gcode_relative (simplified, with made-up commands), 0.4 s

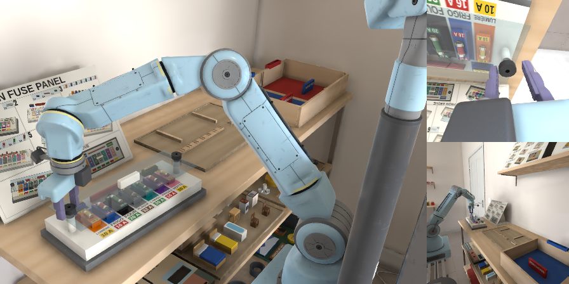R 510 314 114, 1 -1 -100, -32 95 -1, 38. Base. Camera -158 765 677, 50 -73 -47, -81 -59 5

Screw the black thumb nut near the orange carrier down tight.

G91 G1 X-0.5 Y1.6 Z-0.3 A0.0 B0.0 C0.0 S0.0
